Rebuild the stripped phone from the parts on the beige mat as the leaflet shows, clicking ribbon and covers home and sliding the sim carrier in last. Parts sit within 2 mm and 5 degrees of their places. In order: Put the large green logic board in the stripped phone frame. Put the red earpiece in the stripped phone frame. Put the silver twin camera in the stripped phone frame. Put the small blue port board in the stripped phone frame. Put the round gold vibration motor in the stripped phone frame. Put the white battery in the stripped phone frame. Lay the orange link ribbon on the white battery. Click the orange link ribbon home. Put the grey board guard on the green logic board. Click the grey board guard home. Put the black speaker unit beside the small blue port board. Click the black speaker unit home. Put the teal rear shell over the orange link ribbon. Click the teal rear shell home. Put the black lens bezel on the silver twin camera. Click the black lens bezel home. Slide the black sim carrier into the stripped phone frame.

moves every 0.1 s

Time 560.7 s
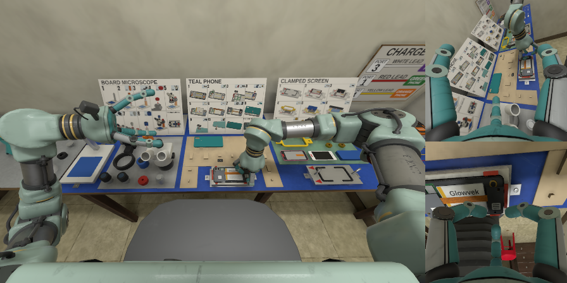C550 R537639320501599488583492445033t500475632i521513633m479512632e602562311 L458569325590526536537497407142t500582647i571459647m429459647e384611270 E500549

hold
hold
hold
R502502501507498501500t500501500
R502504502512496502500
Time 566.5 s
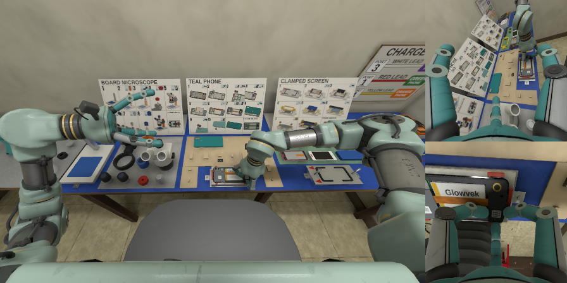C550 R537644320499600501589501455026t500477633i519511632m483509631e604565309 L458569325590526536537497407142t500582647i571459647m429459647e384611270 E500549

hold
Rt500503498i496497498m502499498
Rt500499500i499500500m501500500
Rt500498500i501501500m499501500
Rt500497500i503502500m497502500
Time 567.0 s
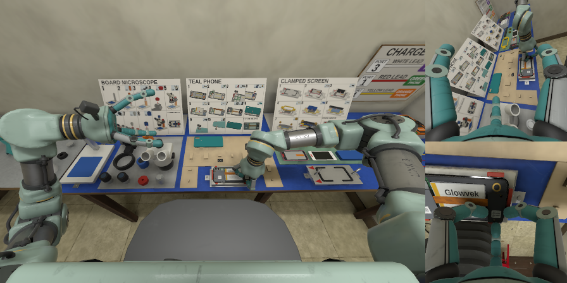C550 R537644319499600501589501455028t500476632i520511633m483509631e604565309 L458569325590526536537497407142t500582647i571459647m429459647e384611270 E500549

hold
Ri502501500
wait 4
R500498499
R500496499
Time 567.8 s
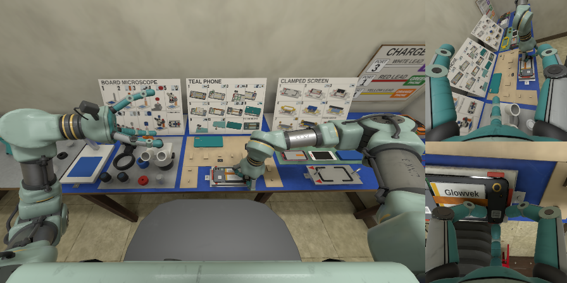C550 R537644319499600501589501455033t500474632i522513633m480511631e604565309 L458569325590526536537497407142t500582647i571459647m429459647e384611270 E500549

R501494499
R501491499m498501501
R501487499
R501483499t500501500
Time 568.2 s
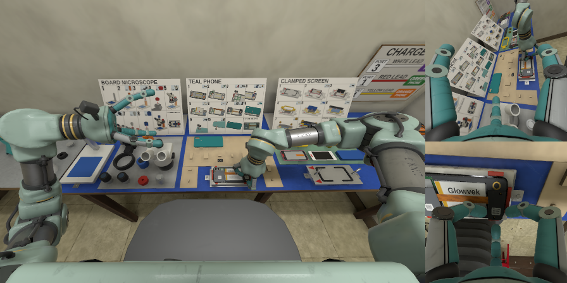C550 R537641319499600501589501455034t500474633i522513633m479512632e604564309 L458569325590526536537497407142t500582647i571459647m429459647e384611270 E500549

R501484499m499501501
hold
R500494499
hold
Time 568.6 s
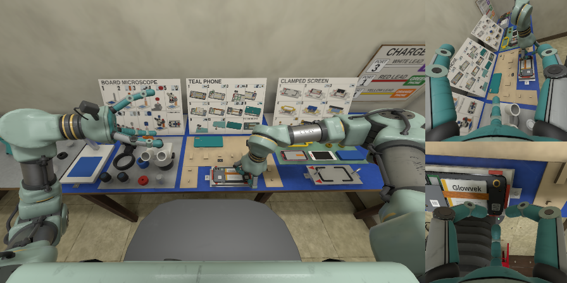C550 R537638319499600501589501455034t500475633i522513633m479512633e605562309 L458569325590526536537497407142t500582647i571459647m429459647e384611270 E500549

hold
hold
R500504505t500504500i496498500m504498500
R500509510499499499500t500505500
R500511511i496498500m505497500
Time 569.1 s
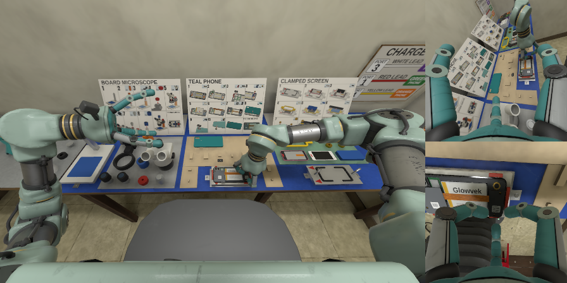C550 R537639321499600500589501455028t500478633i520511633m481511633e604562309 L458569325590526536537497407142t500582647i571459647m429459647e384611270 E500549

R500509508t500503500i496497500m504497500
R500505504t500503500i496497500m504497500
R500502501t500503500i496497500m505497500
Rt500504500i495498500m505498500
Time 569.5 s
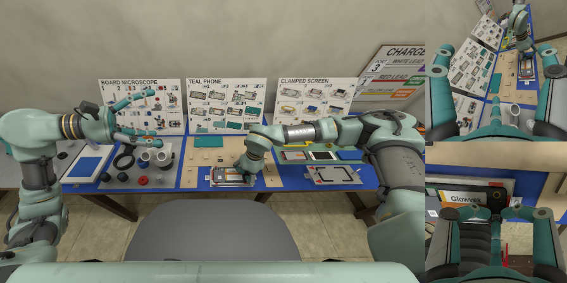C550 R537642323500600499590500456018t500482633i515508633m486508633e603563310 L458569325590526536537497407142t500582647i571459647m429459647e384611270 E500549

Rt500504500i495498500m505498500
R501500499t500504500i495498500m505497500
R501502499t500504500i495497500m505497500
R501504499t500505500i495497500m505497500
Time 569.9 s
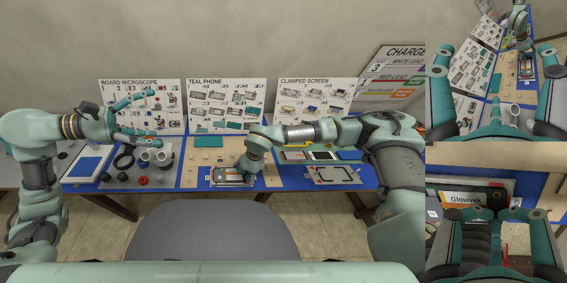C550 R537642323500600500590500456006t500487633i510506633m492505633e603564310 L458569325590526536537497407142t500582647i571459647m429459647e384611270 E500549

R500506499t500505500i495497500m505497500
R500508499t500505500i495497500
R500509499t500505500i496498499
R500513499t500502499i497498498m503498498
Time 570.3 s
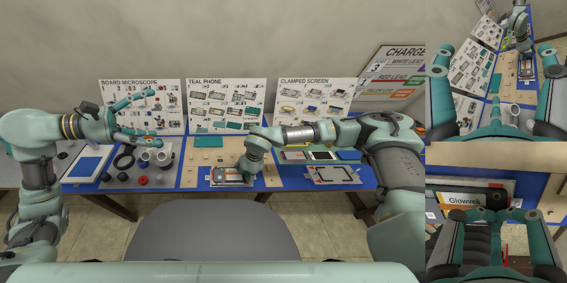C550 R536643324500600500590500456000t500492633i507504634m494504634e603564310 L458569325590526536537497407142t500582647i571459647m429459647e384612271 E500549

R501516499t500510492i486492488m515492488
R501517499t500517485i476486476m524486475
R501516499t500522480i471483467m529483466
R501515499t500520483i473485471m527484470
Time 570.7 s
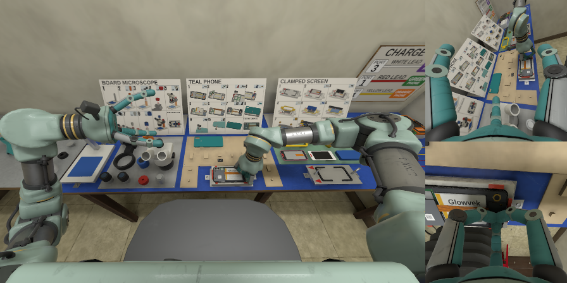C549 R537644324500600500590501455000t500494630i506503630m495503630e603565311 L458569326590525536537497407142t500582647i571459647m429459647e385612271 E500549

R501514499
R501510499
R501505498
R501499498
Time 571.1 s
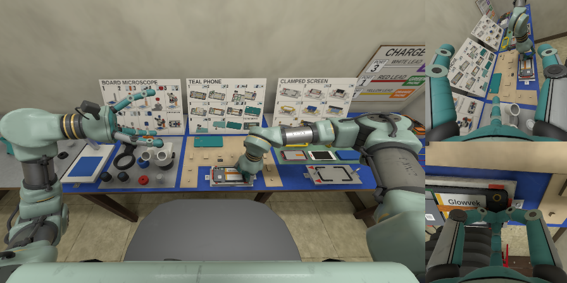C549 R536644324500600500590500456000t500494631i506503631m495503631e603565311 L458569326590526536537497407142t500582647i571459647m429459647e384612271 E500549

R501493498
R501489498t500520482i473485470m527484469
R501485498i473485469
R501483498m527484468
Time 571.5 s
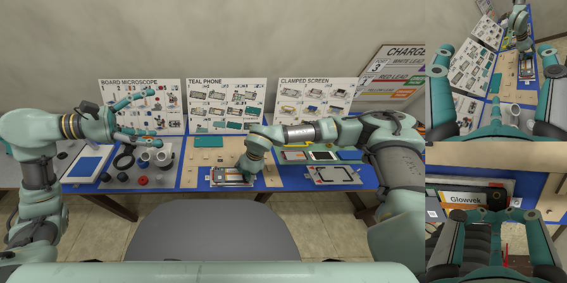C550 R537641323500600500590500455000t500494632i506502632m495503632e603563310 L458569325590526536537497407142t500582647i571459647m429459647e384611270 E500549

R500484499
R500489499
hold
hold
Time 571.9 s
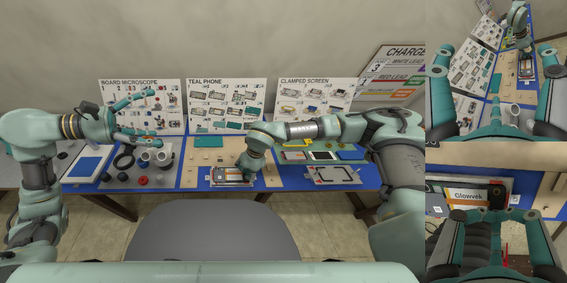C550 R537638323500600500590500456000t500494632i506502632m495502632e603561310 L458569325590526536537497407142t500582647i571459647m429459647e384611270 E500549

Rt500519482i474486471m526486470
Rt500515486i478489477m523488476
Rt500512489i482491483m519491482
R498496502503502504500t500507494i487494489m514494488
R495491507508504510500t500483510i510507509m490508509
R490487513513507519500t500455516i541525516m459526516
